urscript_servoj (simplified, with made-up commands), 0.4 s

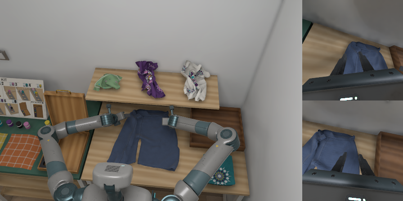R joints 107 41 -120 109 -119 52 -103, 725 -208 132, 57 10 -82, 10 -99 -5, 48. L joints 81 38 -88 106 46 -59 99, 750 103 118, 65 -27 -71, 15 -87 47, 49. Torso joints 640. Base. Camera -360 -208 1637, 64 7 -76, 10 -99 -1
right: servoj([1.8745, 0.7183, -2.0864, 1.8983, -2.0727, 0.9093, -1.8061])
right: rq_move(158)
left: servoj([1.4095, 0.6558, -1.5379, 1.8545, 0.7970, -1.0382, 1.7208])
left: rq_move(157)
set_torso([0.640])
set_base([0.000, 0.000, 0.0000])

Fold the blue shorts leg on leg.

right: servoj([1.8985, 0.6912, -2.0640, 2.0358, -2.0049, 1.0359, -1.6706])
right: rq_move(164)
left: servoj([1.4232, 0.6592, -1.5587, 1.8480, 0.8131, -1.0080, 1.6345])
